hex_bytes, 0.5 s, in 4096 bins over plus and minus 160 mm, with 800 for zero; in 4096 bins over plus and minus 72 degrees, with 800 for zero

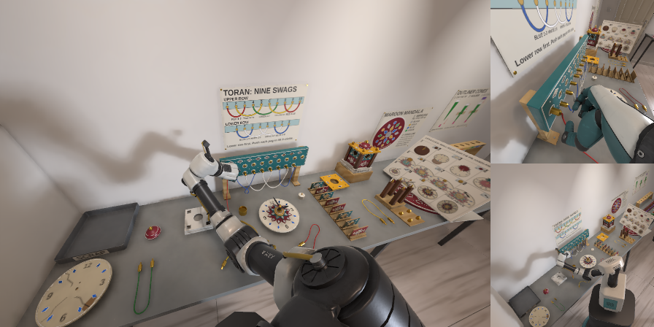R -80 505 615, -14 86 49, 96 1 26, 13, tips 18 27 107, 18 66 108, 6 43 74, -10 40 66, -21 39 59. Base. Head -45 35. Camera 717, 0 58 82, 100 0 0

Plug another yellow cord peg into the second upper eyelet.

48770B8899D67444D7DF97F4801801800800800800800800800800800800800800800800800800800
